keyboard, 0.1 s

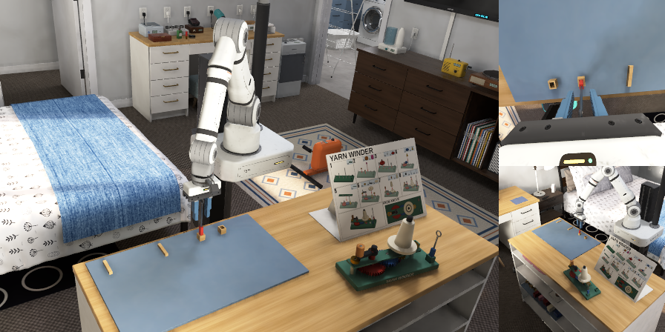R -89 846 1240, 0 100 0, -84 0 -54, 30. Base. Camera 1811, 4 47 88, 100 -8 0

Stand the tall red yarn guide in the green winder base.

-
